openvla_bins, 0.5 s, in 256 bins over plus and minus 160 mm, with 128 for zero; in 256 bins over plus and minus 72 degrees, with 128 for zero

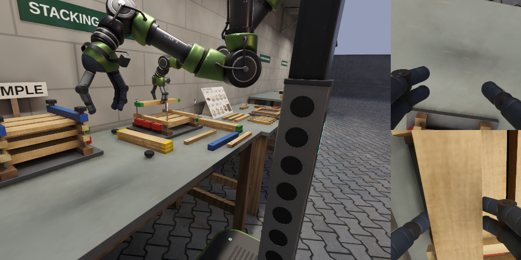R -222 -183 1253, -2 96 27, 78 19 -60, 49, tips 0 -33 145, 12 33 147, -12 33 146. L -234 -62 531, -4 96 28, -50 22 -84, 57, tips 0 37 145, 12 -37 147, -12 -36 147. Base. Camera 354, 4 -96 -28

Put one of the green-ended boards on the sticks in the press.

125 144 132 128 126 127 69 128 128 128 128 128 128 128 128 128 128 128 128 128 128 128 114 128 128 128 128 128 128 128 128 128 128 128 128
